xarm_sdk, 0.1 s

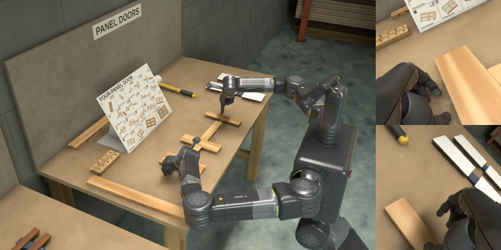R 571 -453 64, 5 6 -100, 34 -94 -4, 31, tips 15 16 125, 15 79 126, 6 44 74, -10 40 66, -21 39 60. L 576 56 17, -2 -31 -95, -100 4 0, 17, tips 15 -24 124, 15 -69 125, 6 -43 75, -10 -40 66, -21 -39 60. Base. Camera -14 1115 1100, 37 -74 -57, -89 -46 1
right.set_servo_cartesian([570.6, -452.6, 64.1, -177.6, -3.8, 20.0])
right.set_gripper_position(271)
right.move_thumb(15.2, 16.1, 124.6)
right.move_index(15.3, 79.4, 125.8)
right.move_middle(6.2, 43.9, 74.3)
right.move_ring(-9.7, 40.1, 65.9)
right.move_little(-21.3, 39.0, 59.7)
left.set_servo_cartesian([575.6, 56.2, 16.9, 179.8, -18.0, -92.1])
left.set_gripper_position(150)
left.move_thumb(14.8, -24.5, 124.0)
left.move_index(15.1, -69.4, 125.5)
left.move_middle(6.4, -43.4, 74.5)
left.move_ring(-9.5, -40.4, 66.4)
left.move_little(-21.3, -38.8, 59.6)
base.move(0.0, 0.0, 0.0)

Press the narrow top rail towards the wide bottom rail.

right.set_servo_cartesian([568.9, -456.3, 62.4, -177.0, -5.7, 28.9])
right.set_gripper_position(176)
right.move_thumb(15.2, 21.0, 124.1)
right.move_index(15.3, 71.6, 125.8)
right.move_middle(6.3, 43.8, 74.2)
right.move_ring(-9.8, 40.0, 65.7)
right.move_little(-21.2, 39.0, 59.9)
left.set_servo_cartesian([575.6, 56.3, 16.8, 179.7, -18.1, -92.1])
left.move_thumb(14.9, -24.4, 124.0)
left.move_index(14.5, -69.2, 125.5)
left.move_middle(6.3, -43.4, 74.6)
left.move_ring(-9.5, -40.5, 66.5)
left.move_little(-21.2, -39.0, 59.4)
